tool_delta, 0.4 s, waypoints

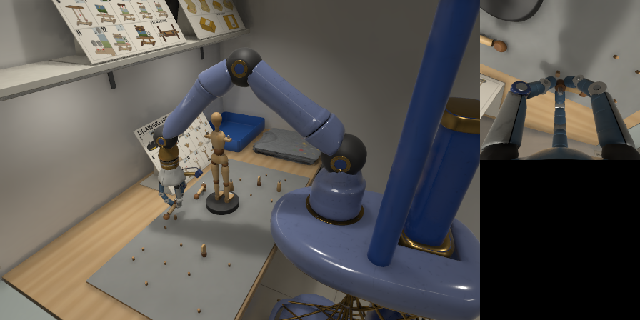R -240 620 788, -1 100 0, -48 0 -88, 15, tips 0 -15 146, 14 8 146, -13 7 147. Base. Camera 1514, -1 50 87, 100 3 0

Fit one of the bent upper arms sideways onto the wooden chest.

R591482389499500545485t500511494i486492491m515493492 B500500500
